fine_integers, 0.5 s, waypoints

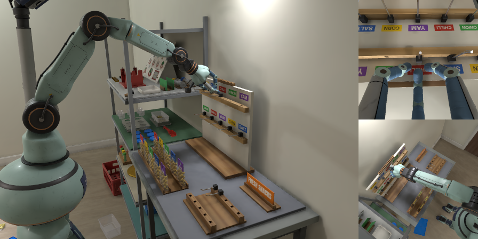R 733 28 369, 77 2 -64, 32 86 41, 22, tips 0 -25 147, 20 12 147, 8 -5 130. Base. Camera 102 -1073 636, 35 88 -31, 92 -38 -4
73307,2825,36933,6028,21968,3089,2217,0,-2500,14686,1996,1176,14673,774,-475,13024,0,0,0

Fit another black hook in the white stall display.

68763,-2386,36426,6330,21528,2504,2274,0,-2528,14614,1989,1183,14681,777,-475,12997,23,-1,0
